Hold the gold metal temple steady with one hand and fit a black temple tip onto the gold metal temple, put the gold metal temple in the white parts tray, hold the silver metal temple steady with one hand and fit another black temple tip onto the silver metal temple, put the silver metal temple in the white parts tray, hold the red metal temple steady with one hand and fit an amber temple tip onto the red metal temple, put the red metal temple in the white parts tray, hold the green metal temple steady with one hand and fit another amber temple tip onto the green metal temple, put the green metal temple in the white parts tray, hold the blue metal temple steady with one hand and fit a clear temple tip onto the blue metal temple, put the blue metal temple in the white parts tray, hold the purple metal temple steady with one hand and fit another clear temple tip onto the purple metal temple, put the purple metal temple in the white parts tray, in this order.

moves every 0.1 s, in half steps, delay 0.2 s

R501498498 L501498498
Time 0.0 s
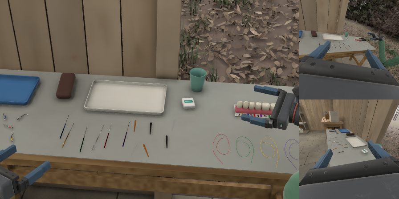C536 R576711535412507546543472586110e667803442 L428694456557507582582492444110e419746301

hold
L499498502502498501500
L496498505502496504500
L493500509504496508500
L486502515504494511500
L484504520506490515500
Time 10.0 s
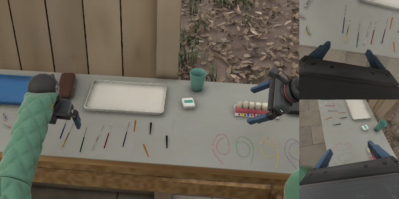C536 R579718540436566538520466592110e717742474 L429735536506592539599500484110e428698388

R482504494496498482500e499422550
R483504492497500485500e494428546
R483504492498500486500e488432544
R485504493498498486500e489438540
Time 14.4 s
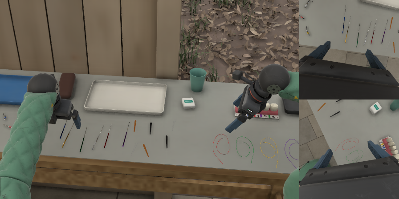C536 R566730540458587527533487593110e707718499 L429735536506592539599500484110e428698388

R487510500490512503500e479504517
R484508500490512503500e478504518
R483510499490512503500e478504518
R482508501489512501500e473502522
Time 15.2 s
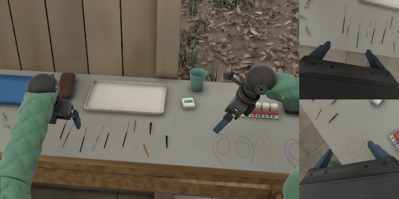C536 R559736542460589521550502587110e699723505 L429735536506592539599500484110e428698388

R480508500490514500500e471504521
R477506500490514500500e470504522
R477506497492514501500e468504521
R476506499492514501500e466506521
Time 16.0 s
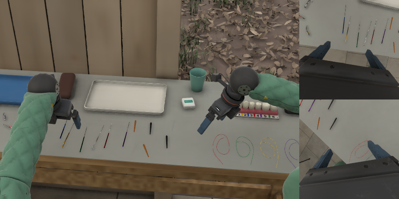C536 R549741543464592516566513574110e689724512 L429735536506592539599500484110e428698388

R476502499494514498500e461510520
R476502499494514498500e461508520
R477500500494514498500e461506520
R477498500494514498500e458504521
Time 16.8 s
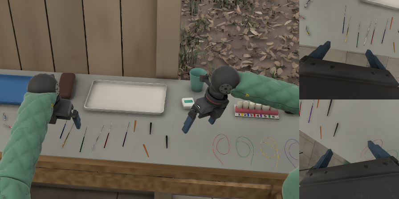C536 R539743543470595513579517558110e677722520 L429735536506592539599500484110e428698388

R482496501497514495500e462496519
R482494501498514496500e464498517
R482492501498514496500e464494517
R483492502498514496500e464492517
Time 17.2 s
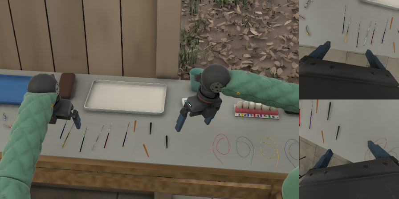C536 R535743544475596512585516550110e671720524 L429735536506592539599500484110e428698388

R485492503499514494500e466490517
R485492503501514496500e466488517
R485490503501514496500e465492516
R488490506500514497500e469490514
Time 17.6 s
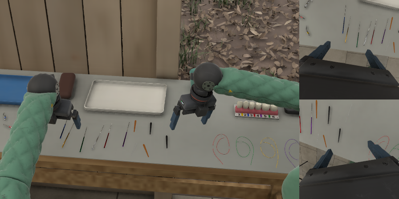C536 R531742545480597513590514541110e665716527 L429735536506592539599500484110e428698388

R488490506501514496500e469488514
R491490505501512496500e472486513
R492488504501512496500e472484513
R492488507501512496500e473488512
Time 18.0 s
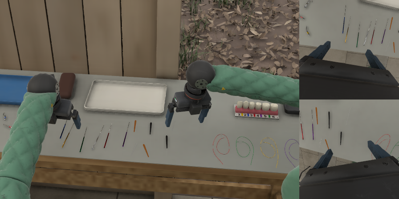C536 R528741547484597515594511531110e661712530 L429735536506592539599500484110e428698388

R492488507501512496500e473486512
R493488505502512497500e474488510
R495488506502512497500e477486510
R495488506502512497500e477484510
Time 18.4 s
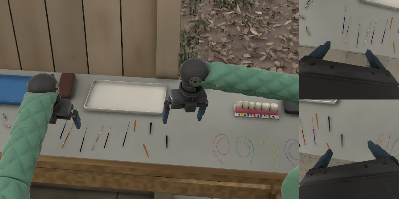C536 R527740548489598517597507523110e657708532 L428735536506592539599500484110e428698388

R496488505502510497500e475488509
R496486505502510497500e475488509
R496488505502510497500e478488508
R498488506502510497500e479492507
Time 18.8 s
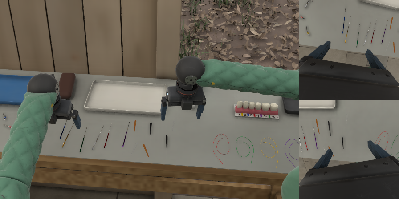C536 R526738550492598519599505515110e654704534 L429735536506592539599500484110e428698388

R498488506502508497500e479492507
R499490504502508497500e482490506
R499490504503508500500e483494505
R499490504503508500500e483494505
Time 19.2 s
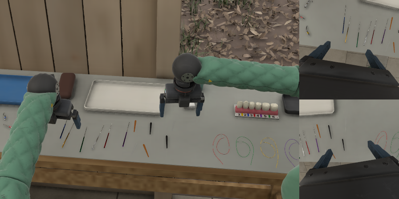C536 R525736552496598521600502508110e652700535 L429735536506592539599500484110e428698388

R500490503501506498500e483496505
R499492502501504498500e483498505
R499490502503504500500e483494505
R502492501503504500500e485498503
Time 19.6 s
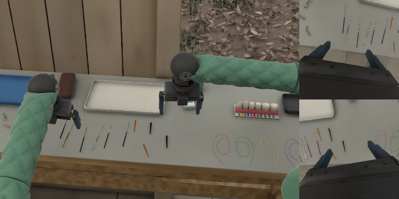C536 R525735553498597523600501503110e651698535 L429735536506592539599500484110e428698388

R502492501501504498500e486496505
R501494498e485502503
R501494498501502498500e488506503
Re488502503
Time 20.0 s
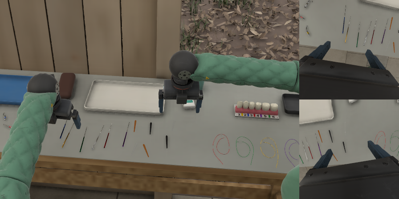C536 R525734554500597524600500500110e650696536 L428735536506592539599500484110e428698388

hold
hold
hold
hold
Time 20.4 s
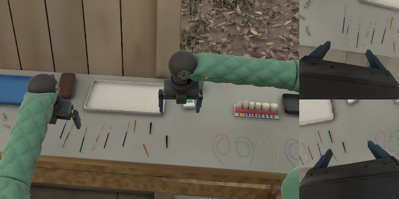C536 R525734554500597524600500500110e650695536 L429735536506592539599500484110e428698388

R492510497500500500460 L501510506500500500460
R484526495500500500460 L501524518500500500460
R477544494500500500460 L501540531500500500460
R471552495502500501460 L499548537500500500460
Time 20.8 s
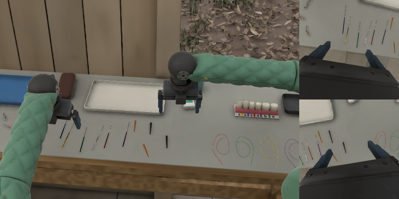C536 R524736554500597524600500500109e650696536 L429736537506592539599500484102e428698388

R469556494502500501460 L500550538500500500460
R471550492500500500462 L500548536500500500461
R478540493 L502538527
R483528492 L501528518
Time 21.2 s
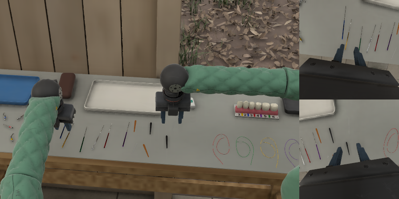C536 R518747553500597524600500499034e645700536 L428747545507592539599500484021e434702396

R491512495 L498510509502500501500
hold
R500496497
L502496497
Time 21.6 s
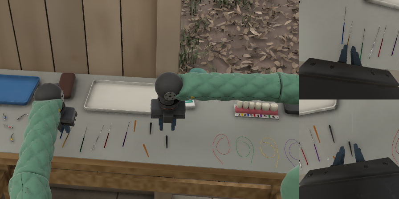C536 R515753553500597524600500499029e641703537 L428752549507592539599500483012e439704401

hold
hold
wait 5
R500514503502502501491 L499514502
R499532507 L498532506
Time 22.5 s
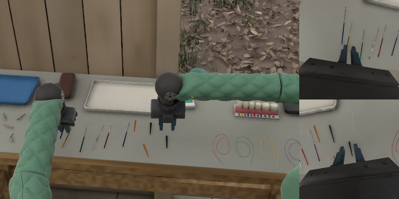C536 R515752553500597524600500499029e641703537 L428752549507592539599500483012e439704401

R500544510500502500500 L499544512
R501542508 L499540512
R501530506 L499530507
R500520503 L502518501
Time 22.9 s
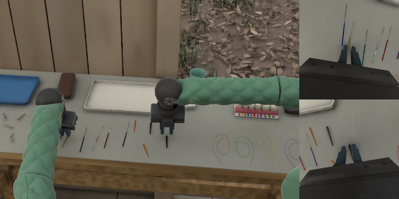C536 R515760555500597524600500498020e641705536 L428759552507592539599500483012e442706403

R500508500 L501508498
R500504497 L500504497
R500504497
hold
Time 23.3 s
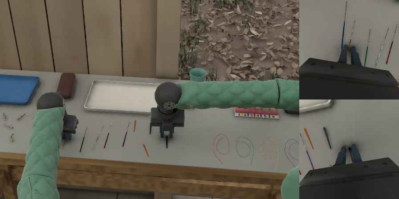C536 R515763556500597524600500498019e641707536 L428763553507592539599500483012e444708405

hold
R500502497 L500502497
R500500497500500500481 L500500497500500500488
hold
hold
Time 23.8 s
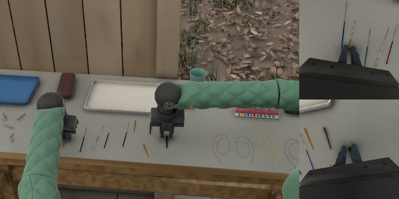C536 R515763556500597525600500498019e641707536 L428763553507592539599500483012e444708405

hold
hold
hold
R500498497 L501496496
R500488497499502502500e490494503 L501484496
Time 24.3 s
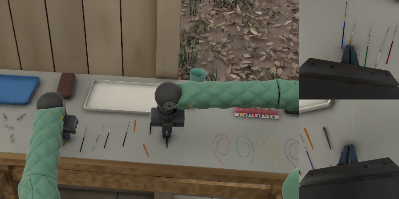C536 R515763556501597525600500498006e641707536 L428763553507592539599500483002e444708405

R500472497500506503500e490492503 L504468495500502500500
R498452499502516504500 L515446491502508501500
R500442500502526504500 L532434485502514504500
R498436506501532506500 L557432476502522504500
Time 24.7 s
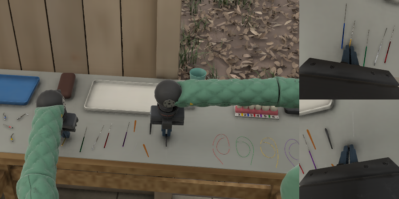C536 R515761556500597524600501495006e641705536 L428760553507592539598500482002e443707405

R494432511501536506500 L580436469502528504500
R493434515501536506500 L591440465502530504500
R492436517503536505500 L598440462503530505500
R492434517503536505500 L601440462503530505500
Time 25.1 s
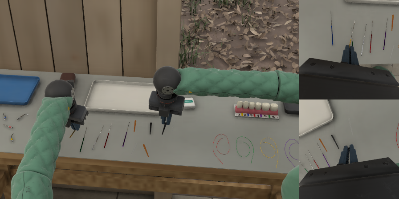C536 R514748558502597525596505473006e640703537 L440747548510592539594504467002e438703400

R492436517503536505500 L601440462501532506500
R493438515502536507500e469484507 L595442463502530504500
R492436517502536507500e468488505 L596442466503530505500
R493438515503532505500e468490505 L584448467503526505500e507498508
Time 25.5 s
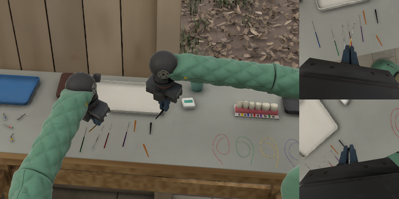C536 R512736562505597526586509449006e635701538 L460736541514591538585509448002e433700395

R491448511503528505500 L573454471502524504500e508498509
R487466497503518502500 L557468476502518501500
R481484485502508501500 L541472484502512501500
R482494481 L523482490502506501500
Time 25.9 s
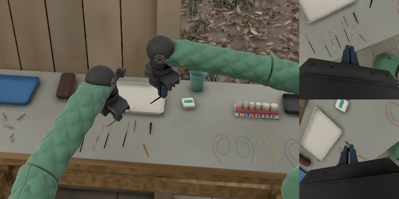C536 R511725565506596526572514432006e631697539 L477726535517591538574513434002e432697394

R488498486
hold
R499496494
hold
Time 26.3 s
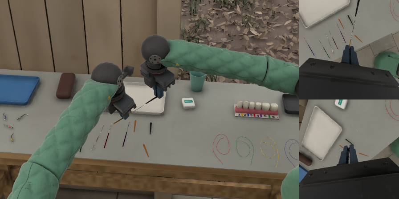C536 R507725562506596526571514431006e628697539 L481724534518591538571514431002e432695394

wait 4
R497496495
R495498491500498500500
R495498491
R496498492
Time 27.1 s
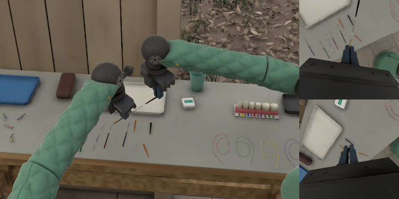C536 R507725562506596526571514431006e627698539 L481724534518591538571514431002e432695394

R497496495
hold
hold
hold
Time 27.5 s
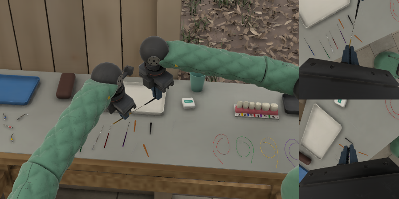C536 R506725561506596526572514432006e626698539 L481724534518591538571514431002e432695394

hold
R499496494
R498496493
R495496491
R493496489
hold
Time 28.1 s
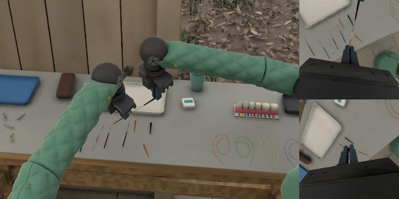C536 R506725560506596526572514432006e626698539 L481724534518591538571514431002e432695394

hold
hold
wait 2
R497496495
R493496489
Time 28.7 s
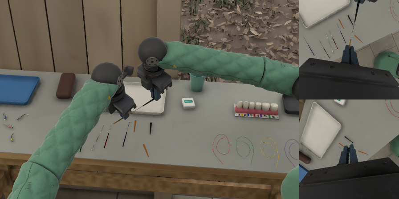C536 R505725560506596526572514432006e625698539 L481724534518591538571514431002e432695394

R490494487
R490494487
R495496491
hold
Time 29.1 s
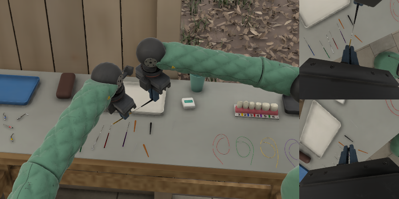C536 R504725558506596526572514432006e624698540 L481724534518591538571514431002e432695394

hold
hold
L500496497500500500511
hold
hold
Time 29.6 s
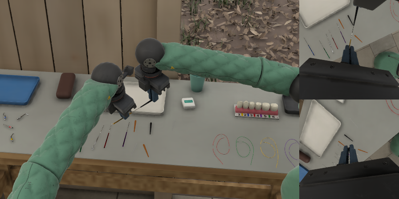C536 R503725558506596526572514432006e623698540 L481724534518591538571514431002e432695394

hold
L499498494502502497500
L485498480510502490500
L470500467518504484500
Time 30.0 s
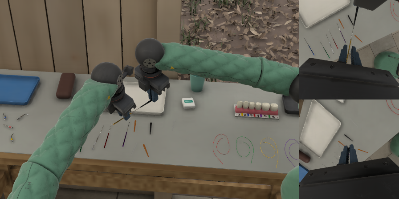C536 R503725558506596526572514432006e623698540 L481724534518591538571514431013e432695394

L472500471514502485500
R498494496
R501496498
L503498500
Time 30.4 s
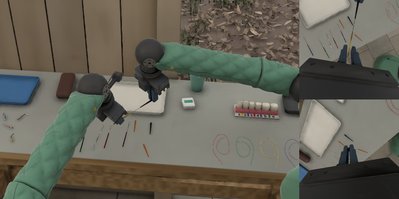C536 R503725557506596526572514432006e623698540 L476724529527585545571514431013e427702385

L501498498502500501487
hold
L499496494500500500500
hold
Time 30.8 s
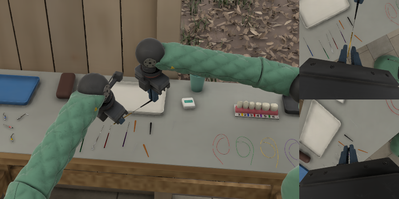C536 R503725558506596526572514432006e623698540 L477724530527585545571514431010e427703386

R500496497
R495496491 L501496498
R488496483
R483496479e476494501
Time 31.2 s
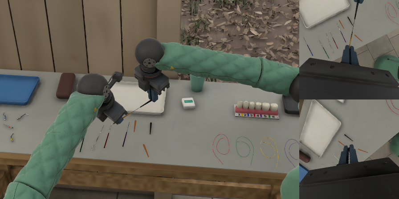C536 R503725558506596526572514432006e623698540 L476724529527585545571514431002e427702385

R482496478e473488502
R480496477e473488502
R482496478e476490501
R480496477
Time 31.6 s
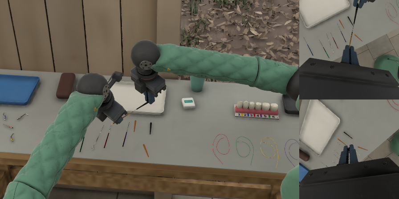C536 R500725554507596527571514432006e621697540 L476724529526586545571514431002e427702385

R481496475
R482496478
R485496480
hold
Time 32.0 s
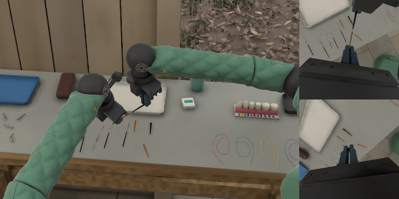C536 R497725551507596527571514432006e618695540 L476724529526586544571514431002e427702385

hold
hold
R498496496
R500496497
R501496498
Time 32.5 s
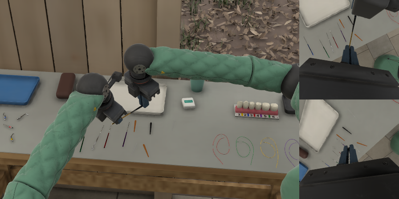C536 R496725550507596527571514431006e616695540 L476724529526586544572514431002e427702385

R503496500
hold
R503494500
hold
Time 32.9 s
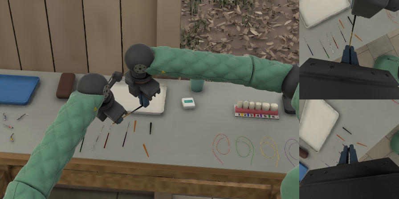C536 R496725550506596527572514432006e616695540 L476724529526585545572514431002e427702385

R501496498
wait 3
L501496496500500500516
hold
hold
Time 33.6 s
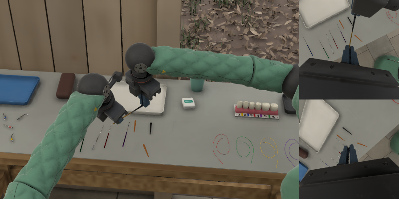C536 R496725550506596526572514432006e617695540 L476724530527585545572514431002e427702386

hold
R505500504 L495490493
R513508515 L487478487497496500500
R520516536500498500500 L476480489496488499500
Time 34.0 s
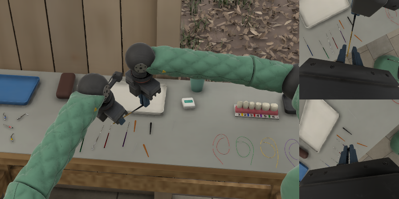C536 R496725551506596526572514432006e617695540 L477724529527585545572514432018e427702385

R521520554500494500500 L464498500494482498500
R520524572500486497500 L455530515491478495500
R515530588498478496500 L453556531488472496500
R512532595497472495500 L457572542490470497500
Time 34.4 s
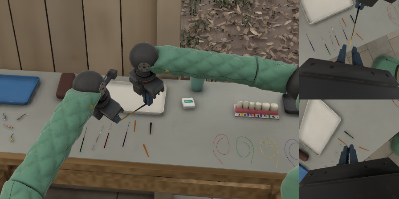C536 R499728558506596526573514433006e621696540 L472722528524586544576511436018e426700384

R513530600498470493500 L457576545490468497500
R515528601499468494500e490504500 L457576545491468498500
R515528601499468494500e484502500 L457574542491468498500
R515530601499468494500e477506500 L465570538494470498500
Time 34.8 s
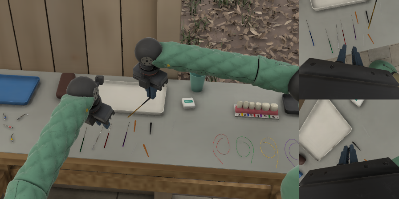C536 R502735577505597524584509447006e623697540 L462736537518589541588504452018e430703390

R513530600499468494500e470510499 L471562531494474498500
R512532601499468494500 L483550522496480499500
R512530601499468494500 L492538514497486500500
R512534595499470494500 L499524507
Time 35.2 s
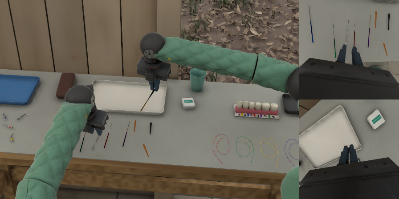C536 R505742598504597524594504467006e622697540 L455751545512591539596500471018e436707397

R512538585500476497500 L499508502502496501500
R508546565501484498500
R504550537
R502548514
